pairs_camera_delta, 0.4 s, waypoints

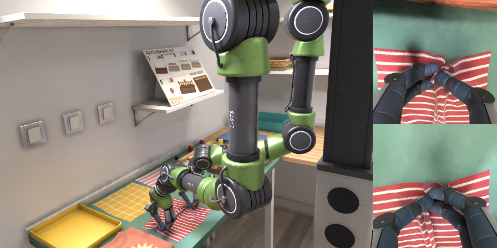R 21 331 1224, 6 96 27, 80 11 -59, 0, tips 0 -11 141, 12 0 141, -12 -3 143. L -82 374 1093, 6 96 27, -80 -12 59, 0, tips 0 8 141, 12 -3 144, -12 -5 141. Base. Camera 670, -6 -96 -28

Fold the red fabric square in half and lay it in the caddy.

R: position x=+0 y=-18 z=-5 rotation rx=+0.1 ry=+0.3 rz=-0.4 thumb thumb_x=+0 thumb_y=+26 thumb_z=-15 index index_x=+0 index_y=-17 index_z=-9 middle middle_x=+0 middle_y=-23 middle_z=-15 | L: position x=-1 y=-18 z=-6 rotation rx=-0.5 ry=+0.0 rz=-0.2 thumb thumb_x=+0 thumb_y=-27 thumb_z=-19 index index_x=+0 index_y=+27 index_z=-16 middle middle_x=+0 middle_y=+12 middle_z=-7 | base forward=+0 left=+0 turn_left=+0.0
